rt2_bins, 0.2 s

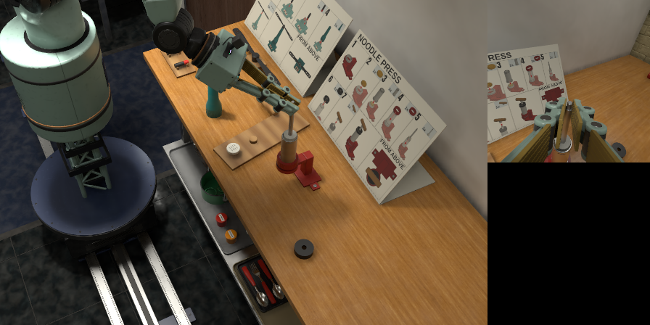R 461 -670 1119, 65 -54 -53, -64 -77 0, 10. Camera -123 -1591 2241, 28 56 -78, 90 -44 0

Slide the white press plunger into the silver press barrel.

0 128 128 112 128 128 128 253
